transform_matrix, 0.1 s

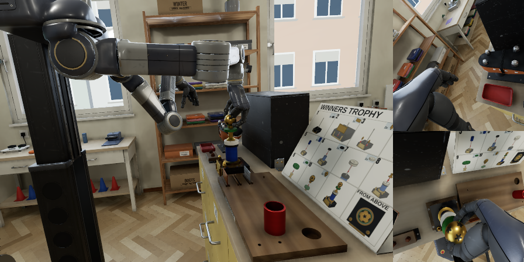R 506 72 223, -38 47 -80, 51 -61 -61, 40, tips 14 19 124, 25 73 125, 6 75 125, -10 42 56, -22 42 51. L 375 430 260, 0 0 -100, -72 -69 1, 96, tips 15 12 123, 21 -106 124, 4 -106 125, -13 -107 122, -28 -104 102. Base. Camera 287 -770 361, 9 98 -20, 99 -11 -7
right matrix: 0.771 0.510 -0.382 0.506 0.637 -0.611 0.470 0.072 0.006 -0.605 -0.796 0.223; gripper: 0.040; thumb: 0.014 0.019 0.124; index: 0.025 0.073 0.125; middle: 0.006 0.075 0.125; ring: -0.010 0.042 0.056; little: -0.022 0.042 0.051
left matrix: 0.693 -0.721 -0.004 0.375 -0.721 -0.693 -0.004 0.430 0.000 0.006 -1.000 0.260; gripper: 0.096; thumb: 0.015 0.012 0.123; index: 0.021 -0.106 0.124; middle: 0.004 -0.106 0.125; ring: -0.013 -0.107 0.122; little: -0.028 -0.104 0.102
base: 0.000 0.000 0.000

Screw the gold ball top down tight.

right matrix: 0.940 0.275 -0.202 0.505 0.341 -0.748 0.569 0.071 0.005 -0.604 -0.797 0.223; gripper: 0.026; thumb: 0.015 0.020 0.124; middle: 0.006 0.074 0.125; ring: -0.010 0.043 0.056; little: -0.021 0.041 0.052
left matrix: 0.693 -0.721 -0.004 0.375 -0.721 -0.693 -0.003 0.429 -0.001 0.004 -1.000 0.260
